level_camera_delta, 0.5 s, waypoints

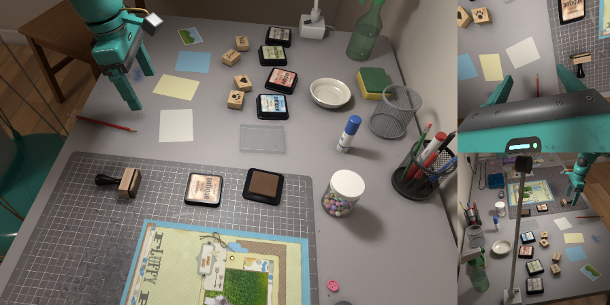R -151 450 516, 24 97 -2, -10 0 -100, 90. Camera 592, 3 78 62, 100 -4 0

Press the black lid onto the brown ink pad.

R624543353494500445501
